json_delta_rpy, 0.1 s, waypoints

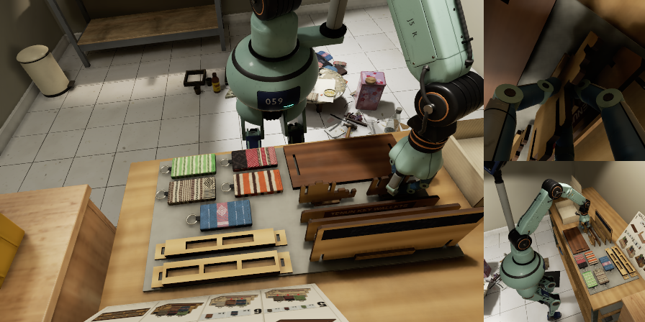R 500 200 44, 0 1 -100, 100 0 0, 0, tips 0 -12 146, 3 4 145, -7 4 144. Base. Camera 845 -143 612, -65 -1 -76, 9 99 -8

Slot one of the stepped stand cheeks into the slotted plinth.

{"arm": {"position": {"x": 0.0, "y": 0.0, "z": 2.0}, "rotation": {"roll": -0.4, "pitch": 0.2, "yaw": 0.4}, "grip": 0.19, "thumb": {"thumb_x": 0.0, "thumb_y": 25.2, "thumb_z": -16.9}, "index": {"index_x": -27.9, "index_y": -17.9, "index_z": -26.8}, "middle": {"middle_x": 26.6, "middle_y": -16.0, "middle_z": -23.5}}, "base": {"forward": -0.3, "left": 0.5, "turn_left": 0.0}}
